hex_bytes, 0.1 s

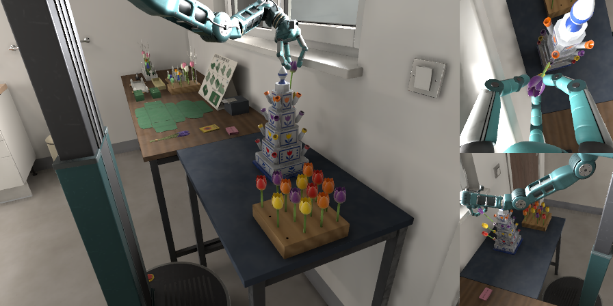R 218 243 1143, 14 91 -39, -88 29 37, 27, tips 0 -22 153, 19 11 152, -18 11 153. Base. Camera 608, -3 46 89, 100 7 0

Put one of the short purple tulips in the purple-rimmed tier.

7FA80D8008037FC7F9EB9800800800800800800800800800800800800
